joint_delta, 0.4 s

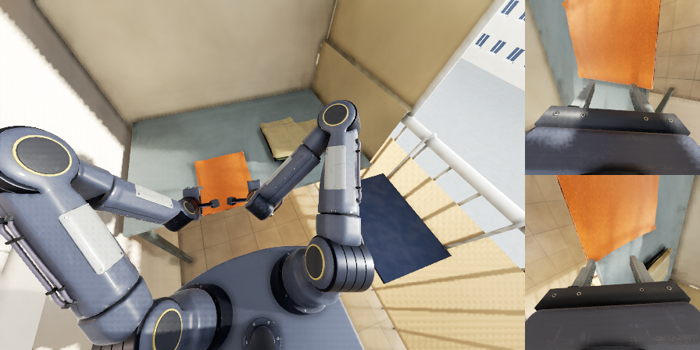R joints 16 62 40 135 46 -78 40, 419 -107 860, 65 -8 -75, 75 -9 66, 63. L joints -9 45 1 133 21 -39 57, 452 104 867, 64 -15 -75, -73 18 -66, 64. Torso joints 539. Base. Camera 41 -22 1542, 54 -17 -83, -31 -95 0

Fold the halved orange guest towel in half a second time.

R522506458540393502499503 L452580527568605295609500 B500500500
